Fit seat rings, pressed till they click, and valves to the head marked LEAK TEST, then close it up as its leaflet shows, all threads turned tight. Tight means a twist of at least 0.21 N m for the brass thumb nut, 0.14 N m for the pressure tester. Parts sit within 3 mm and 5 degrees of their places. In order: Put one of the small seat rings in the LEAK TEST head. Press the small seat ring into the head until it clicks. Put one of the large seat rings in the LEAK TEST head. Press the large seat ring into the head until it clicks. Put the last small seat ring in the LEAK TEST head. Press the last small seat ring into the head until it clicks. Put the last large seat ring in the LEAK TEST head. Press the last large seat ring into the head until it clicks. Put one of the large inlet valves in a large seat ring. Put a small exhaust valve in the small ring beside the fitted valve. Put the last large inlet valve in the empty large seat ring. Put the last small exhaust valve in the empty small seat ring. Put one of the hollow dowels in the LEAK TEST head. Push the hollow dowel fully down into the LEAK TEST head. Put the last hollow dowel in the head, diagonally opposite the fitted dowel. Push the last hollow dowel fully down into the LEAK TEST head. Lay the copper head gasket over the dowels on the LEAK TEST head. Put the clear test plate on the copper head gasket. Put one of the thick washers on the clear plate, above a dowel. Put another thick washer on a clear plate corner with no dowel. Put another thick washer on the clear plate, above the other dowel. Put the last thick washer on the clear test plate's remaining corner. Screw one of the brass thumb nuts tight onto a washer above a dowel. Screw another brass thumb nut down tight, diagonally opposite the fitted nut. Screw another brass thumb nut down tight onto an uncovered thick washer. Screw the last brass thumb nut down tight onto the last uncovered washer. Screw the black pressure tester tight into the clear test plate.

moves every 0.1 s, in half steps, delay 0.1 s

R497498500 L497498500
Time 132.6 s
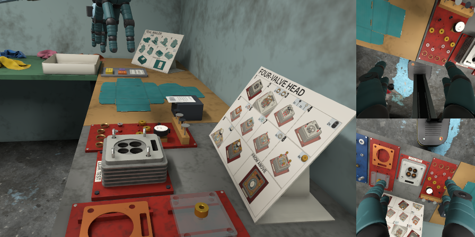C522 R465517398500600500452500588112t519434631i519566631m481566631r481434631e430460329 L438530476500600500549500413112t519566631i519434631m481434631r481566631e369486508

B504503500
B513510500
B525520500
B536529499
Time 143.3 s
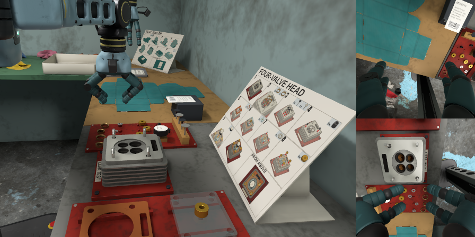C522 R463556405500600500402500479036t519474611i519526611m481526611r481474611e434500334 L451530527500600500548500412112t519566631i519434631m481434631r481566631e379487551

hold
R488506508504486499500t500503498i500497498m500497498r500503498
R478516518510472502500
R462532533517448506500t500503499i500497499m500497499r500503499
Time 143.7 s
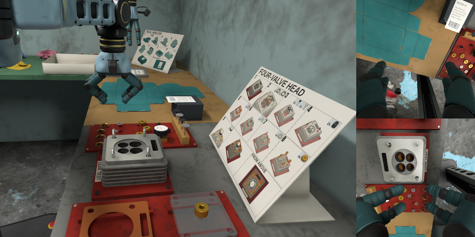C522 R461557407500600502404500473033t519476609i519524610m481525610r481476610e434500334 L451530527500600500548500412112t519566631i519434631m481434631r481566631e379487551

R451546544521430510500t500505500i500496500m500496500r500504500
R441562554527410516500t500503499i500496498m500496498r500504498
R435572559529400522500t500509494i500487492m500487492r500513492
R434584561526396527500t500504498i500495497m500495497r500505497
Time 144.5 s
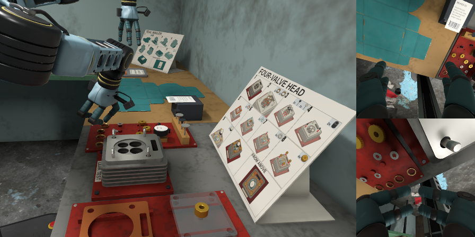C522 R443583424463592509475499403017t519483608i519516607m481515607r481484607e446518346 L451530527500600500548500412112t519566631i519434631m481434631r481566631e379487551

R481566515503470509500
R491540505m500502501
R496518501
hold
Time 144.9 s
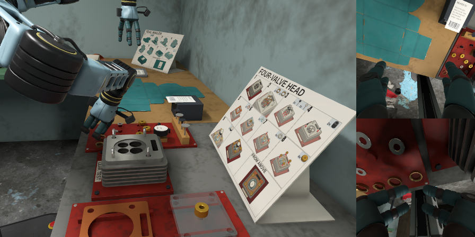C522 R440592426458591505488500401022t519481609i519520609m481519609r481480609e448523351 L450530527500600500548500412112t519566631i519434631m481434631r481566631e378487551

hold
hold
hold
R497510500
R496522498
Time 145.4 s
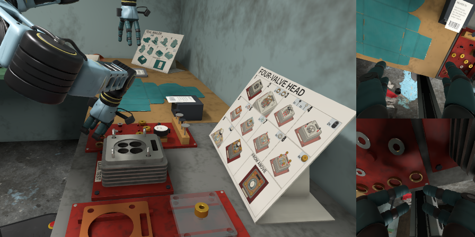C522 R440592426459591505488500401022t519481609i519520609m481519609r481480609e448523351 L450530527500600500548500412112t519566631i519434631m481434631r481566631e378487551

R496530498
R497528500
R497520500
R497514500
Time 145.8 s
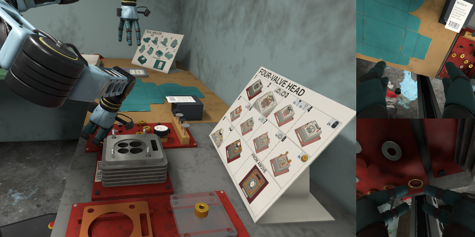C522 R440597426458591505488500401022t519481609i519520609m481519609r481480609e448525352 L450530527500600500548500412112t519566631i519434631m481434631r481566631e378487551

hold
hold
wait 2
Rt500505500i500495500m500495500r500505500
hold
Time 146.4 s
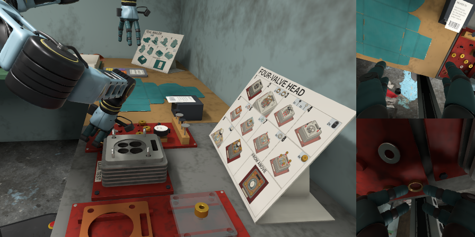C522 R440598426459591505488500401021t519482609i519519609m481519609r481481609e448525352 L450530527500600500548500412112t519566631i519434631m481434631r481566631e378487551

hold
Rt500499500i500501500m500495500r500505500
Rt500498500m500495500r500505500
Rm500495500
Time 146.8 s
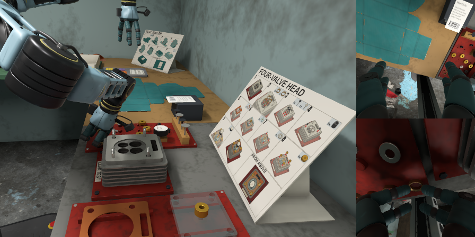C522 R440598426459591505488500401018t519483609i519518609m481513609r481487609e448525352 L450530527500600500548500412112t519566631i519434631m481434631r481566631e379487551

Rt500501499i500498499m500500499r500500499
Rt500504498i500495498m500499498r500501498
Rt500503499i500496499r500500499
hold
Rt500502500i500497499r500501500
Rt500503499i500496498m500499499r500502499
Rm500498499
